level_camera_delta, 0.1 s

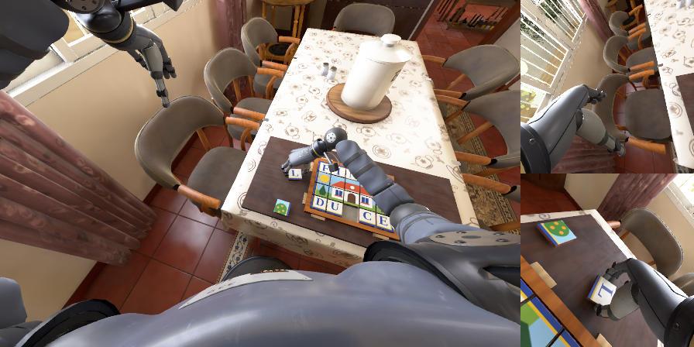R 148 623 397, 0 100 0, -100 0 1, 51, tips 15 13 124, 24 79 125, 7 78 125, -10 40 61, -20 39 55. L -216 232 388, 0 100 0, 18 0 -98, 96, tips 15 12 123, 21 -106 124, 4 -106 125, -13 -107 122, -28 -104 102. Base. Camera 653, 0 84 54, 100 0 0

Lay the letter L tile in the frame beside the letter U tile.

R501489499500501500485t501510499i500495500m500495499r500500498l500500498 L500500500 B500500500
